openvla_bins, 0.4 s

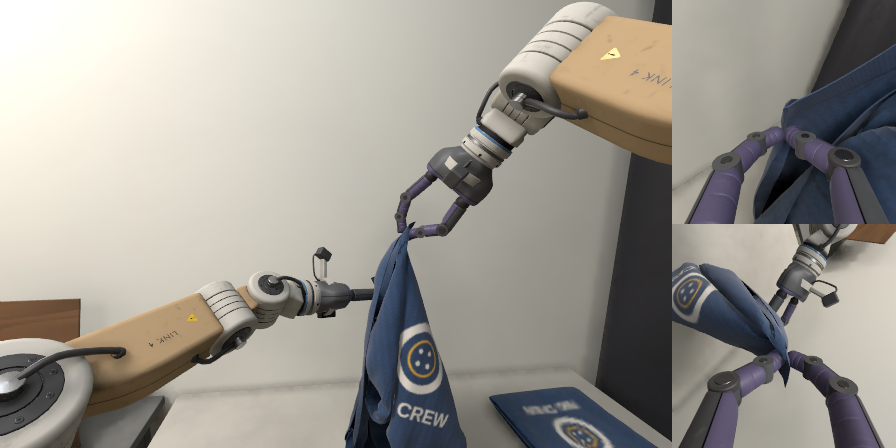R 121 8 465, -50 69 53, -68 -69 26, 0, tips 0 -7 147, 0 9 148. L 76 142 574, 80 11 59, 60 -20 -77, 0, tips 0 8 148, 0 -7 148. Base. Head -6 9. Camera 633, 0 -99 -16

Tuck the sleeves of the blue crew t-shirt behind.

128 128 128 128 128 128 0 128 128 128 128 128 128 114 122 118 128 128 128 0 128 128 128 128 128 128 128 128 128 128 128
